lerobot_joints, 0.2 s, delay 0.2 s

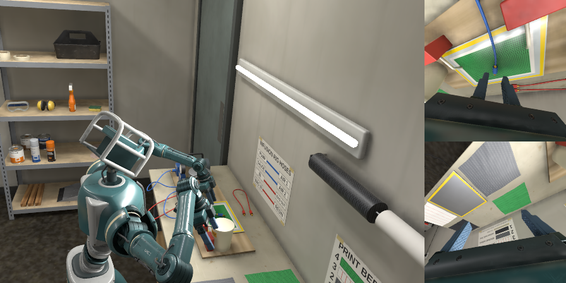R joints 158 78 -111 136 -77 112 -94, 306 -344 327, 39 -27 -88, 56 83 -1, 110. L joints 99 42 -107 87 98 -55 -2, 580 170 107, 29 -30 -91, 72 70 0, 29. Torso joints 383. Base. Camera -222 -1272 1137, 43 81 -39, 89 -44 7
{"right_j1.pos": 157.7, "right_j2.pos": 78.0, "right_j3.pos": -111.5, "right_j4.pos": 135.9, "right_j5.pos": -77.4, "right_j6.pos": 111.8, "right_j7.pos": -93.8, "right_grip.pos": 100, "left_j1.pos": 98.6, "left_j2.pos": 41.7, "left_j3.pos": -106.7, "left_j4.pos": 86.9, "left_j5.pos": 98.1, "left_j6.pos": -55.0, "left_j7.pos": -2.5, "left_grip.pos": 26, "t1.pos": 382.8, "forward.pos": 0.0, "left.pos": 0.0, "turn_left.pos": 0.0}

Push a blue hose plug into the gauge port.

{"right_j1.pos": 157.4, "right_j2.pos": 78.5, "right_j3.pos": -111.8, "right_j4.pos": 136.6, "right_j5.pos": -77.9, "right_j6.pos": 111.5, "right_j7.pos": -93.6, "right_grip.pos": 100, "left_j1.pos": 95.6, "left_j2.pos": 36.6, "left_j3.pos": -109.9, "left_j4.pos": 83.3, "left_j5.pos": 92.9, "left_j6.pos": -49.5, "left_j7.pos": 8.7, "left_grip.pos": 26, "t1.pos": 387.2, "forward.pos": 0.0, "left.pos": 0.0, "turn_left.pos": 0.0}
